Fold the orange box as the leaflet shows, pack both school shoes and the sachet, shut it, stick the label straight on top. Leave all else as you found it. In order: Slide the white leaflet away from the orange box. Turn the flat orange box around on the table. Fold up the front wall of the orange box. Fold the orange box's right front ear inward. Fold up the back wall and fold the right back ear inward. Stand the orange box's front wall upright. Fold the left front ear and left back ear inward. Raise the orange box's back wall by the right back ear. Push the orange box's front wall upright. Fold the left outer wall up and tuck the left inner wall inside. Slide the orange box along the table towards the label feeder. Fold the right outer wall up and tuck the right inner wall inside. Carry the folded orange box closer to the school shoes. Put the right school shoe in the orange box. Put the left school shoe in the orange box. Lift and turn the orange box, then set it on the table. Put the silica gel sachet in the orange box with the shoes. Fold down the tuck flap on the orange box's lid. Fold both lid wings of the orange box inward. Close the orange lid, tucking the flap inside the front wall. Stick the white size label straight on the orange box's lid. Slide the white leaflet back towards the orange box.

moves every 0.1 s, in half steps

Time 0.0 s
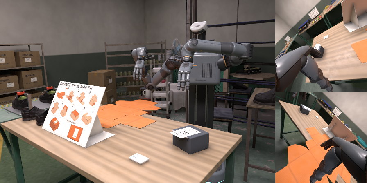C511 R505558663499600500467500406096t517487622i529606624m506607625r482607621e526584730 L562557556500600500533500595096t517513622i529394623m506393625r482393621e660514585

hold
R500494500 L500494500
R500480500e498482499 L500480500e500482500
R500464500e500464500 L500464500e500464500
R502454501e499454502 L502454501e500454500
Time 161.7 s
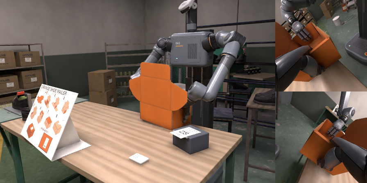C511 R517599591504600496567495426012t517536621i525564624m506565624r486567620e506555696 L560604543500600500566500425004t517461623i525441624m506440624r486441620e630498552

hold
hold
Rt503520492i499485495m500493498r500498500
hold
hold
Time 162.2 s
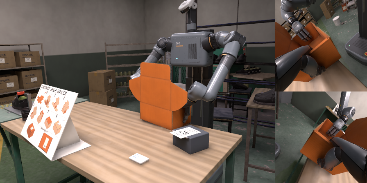C511 R517599591503600497567495426008t516537621i525562624m506563624r486565620e506555696 L560604543500600500566500425004t517461623i525441624m506441624r486441620e630498552

Rt504520492i499486495m500493498r500498500
hold
R500496500
Rt504521491i499486495r500498500
hold
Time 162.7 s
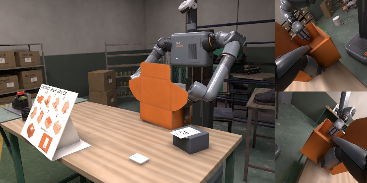C511 R517599591503600497568496426006t517538621i525560623m506561624r486563620e506554696 L560604543500600500566500425004t517461623i525441624m506441624r486441620e630498552

Rt504521491r500498500
Rt504522491m500494498r500498500
Ri499487496
Rr500498499
R500496500497500498500
R499496502495500496500 Lt503479490i499514494r500501500
R499498502494500495500t504523491i499486495m500494498r500499500
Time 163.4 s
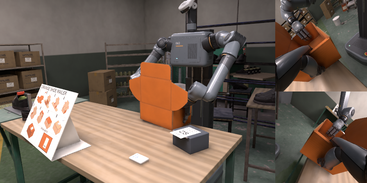C511 R517599591504600496567495426004t517538622i525558624m506559624r486560620e506554696 L560604543500600500566500425004t517461623i525441624m506441624r486441620e630498552

R499498502494500495500
hold
hold
R503504500503500502500
R504512498508500509500t503518492i499489495
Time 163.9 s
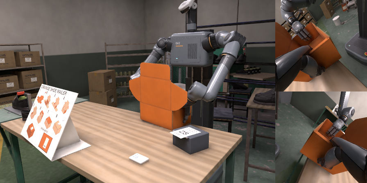C511 R517600591503600497567496426004t517539622i525559625m506559624r486560620e506555696 L560604543500600499566500425004t517462623i525441624m506441624r486441620e630498552

R502516497507498508500t503515494i499491496m500495498
R503518500505498504500t503512495i500492497m500496498
R503522500t502511496i500493498m500497499r500500501
R500524500t502509497i500494498
R502532501m500498499
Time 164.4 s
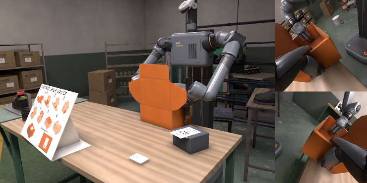C511 R517604590500600499568500427005t517537622i525558624m506559624r486560621e506555694 L560604543500600499566499425004t517462623i525442624m506442624r486441620e630498552

R502534501t501508498i500495499r500499500 Lt503477490r500502499
R500532503r500498499
Rm500499500
Rt501509497r500499500
hold
R499526504t501512496i500495498m500498499
R500520503t502520492i499490496m500496498r500498499 Lt503475489i499514495m500505498r500501500
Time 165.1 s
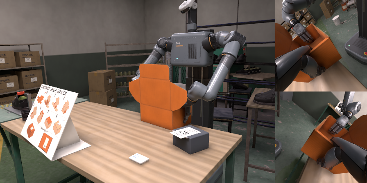C511 R517604590500600499568500427005t517536623i524557624m506558623r486559621e507555694 L560604543500600499566499425004t517462623i525442624m506442624r486442620e630498552

R500508500t503525489i499487494m500494497r500497499 L496498499
R499488502t503525489 L494488501
R493464502t503525489i499486494m500494498 L492472507
R480432512 L482432516502498501500e521462499
R467412523498498499500 L471398528
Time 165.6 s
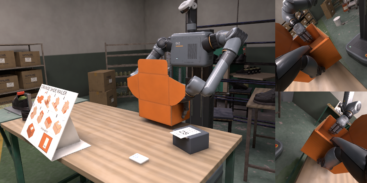C511 R514595592500600500568500427004t517537623i524557624m506558624r486558621e504553695 L557594545500600500567499426004t517463623i524442624m506442624r486442620e632494552

R451414533498496499500r500497499 L457400540499498502500
R437428542500494500500 L445422548500496500500
R422442548 L430440557502494501500
R411452555501496498500 L422450564503494502500
R411464560501494498500 L422464568503496502500
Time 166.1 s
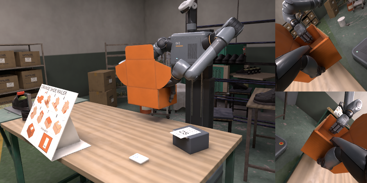C511 R498579603500600500571500429004t517537623i524557624m506558624r486558621e496544703 L542577558501600499570499429004t517463623i524442624m506442624r486442620e627481554

R411476560500494500500 L422476568502496501500
R409486558500494500500 L420484570500494503500
R409494558501494498500 L420490570502494504500
R409496558500494500500 L420494570503494502500
R416498556502494501500 L424496565
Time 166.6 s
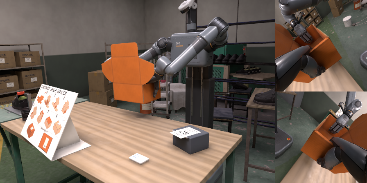C511 R471575620500600499575499434004t517537623i524557624m506558624r486558621e492537710 L518573578501600499574499433004t517463623i524442624m506442624r486442620e609479559

R446500537 L454498543500498503500
R482498514500498500500 L485498516
Li499514494r500502499
R504498498 L505498496502500504500
L501498498502500504500
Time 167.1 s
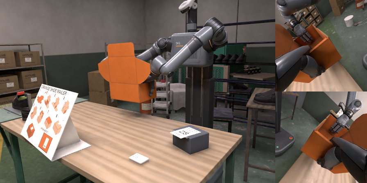C511 R467574623500600500576500435004t516537623i524557624m506558624r486558621e491536711 L514573582501600499575499434004t517463623i524442624m506442624r486442620e604479561

hold
B501500503
B503500509
B505500517
L502500497 B508500525
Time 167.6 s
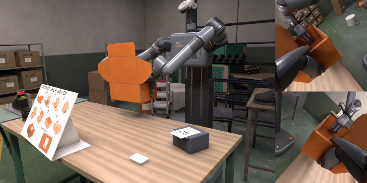C511 R467574618500600499578500438004t517537623i524557624m506558624r486558621e490536707 L516573578501600499577499436004t517463623i524442624m506442624r486442620e606479560

R501502496 L502500497 B510500531
B512500537
B513501542
L503498500502500504500 B515501548
B517501552
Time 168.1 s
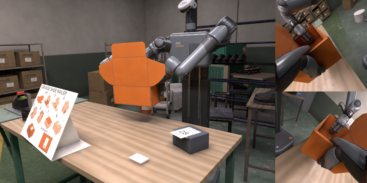C511 R473574594500600499586500449004t516537623i524557624m506558624r486558621e483536684 L527573561501600499585499448004t517463623i524442624m506442624r486442620e619479555

R502500497t505525490i499487495m500493497 B519501557
B521501563
B522501568
Lr500501500 B523502571
L503498500 B524502574
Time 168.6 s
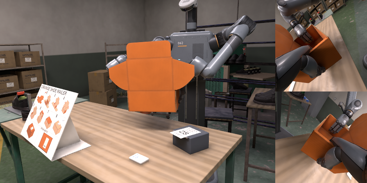C511 R494574550500600500597500474004t517537623i524557624m506558624r486558621e479536644 L555573533501600499596499472004t517463623i524442624m506442624r486442620e642479552

B525502577
L502498501502500504500 B526502579
L502498501 B527502582
B527502584
B527503584
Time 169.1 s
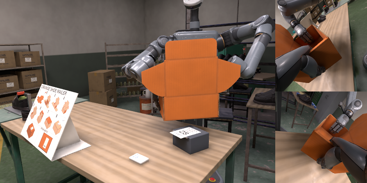C511 R526575512500600500600500502004t517537623i524557624m506558624r486558621e487536595 L589573513501600500600499500004t517463623i524442624m506442624r486442620e671479556

B528503585
L502496501500502503500 B528503583
B527502580
B526502580
B526503580
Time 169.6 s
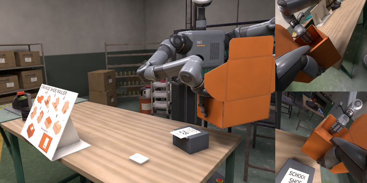C511 R579575480500600500593500536004t517537623i524557624m506558624r486558621e511536548 L638573502501600501594499534004t517463623i524442624m506442624r486442620e698479569

B526503580
B525502574
B523502569
B522502567
L495496504499500502500 B521502565
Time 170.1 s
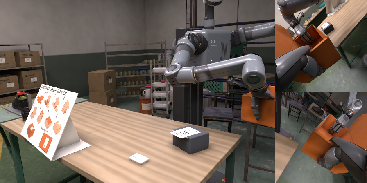C511 R628574469500600500580500560004t517537623i524557624m506558624r486558621e545536515 L679573506501600501581499558004t517463623i524442624m506442624r486442620e717479587

B519502559
B517502554
B516502549
L497498500 B514502543
R497498500 B512502537
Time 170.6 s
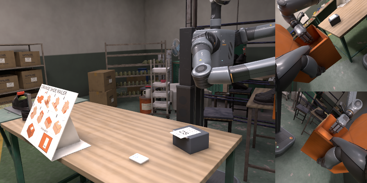C511 R662574469500600500567500574004t517537623i524557624m506558624r486558621e573536498 L705573516500600501568499573004t517463623i524442624m506442624r486442620e728479603

L497498500496502502500 B510501531
R497500500 B508501525
L497496500 B506501519
B504501513
R496500499 B501501507
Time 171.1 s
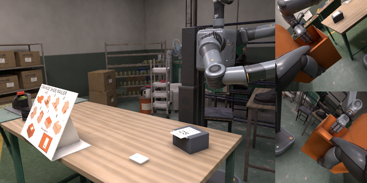C511 R675574471500600500562500579004t517537623i524557624m506558624r486558621e586536492 L714573520500600501563499577004t517463623i524442624m506442624r486442620e732480610

B497501503
L497498500 B490501502
B482501503
B473501506
L495494504 B466500509
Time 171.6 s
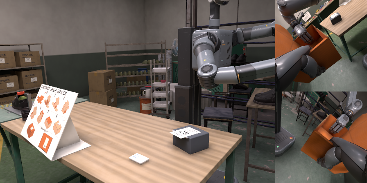C511 R665575475500600500563500578004t517537623i524557624m506558624r486558621e579536497 L706574524500600501565499576004t517463623i524442624m506442624r486442620e726480613

R496496505 B459500511
B453500510
B446499509
B441499509
B437499508
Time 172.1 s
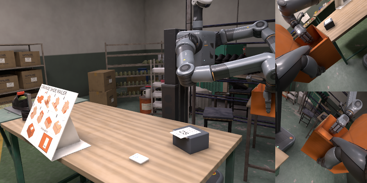C511 R644575493500600500562500578004t517537623i524557624m506558624r486558621e558536513 L684573542500600501564499577004t517463623i524442624m506442624r486442620e705480631

B434498507
Rt503524489m500492496 B432498506
B430498504
B429498502
Li499515493m500506497r500501500 B429498501
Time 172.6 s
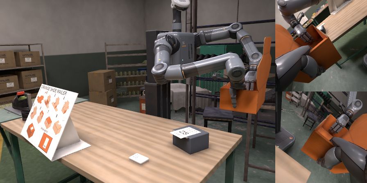C511 R616574517500600500561500579004t517537623i524557624m506558624r486558621e530536536 L655573567500600500563499578004t517463623i524442624m506442624r486442620e675480655

B430498500
B433499498
B436499498
B440499498
B445499498
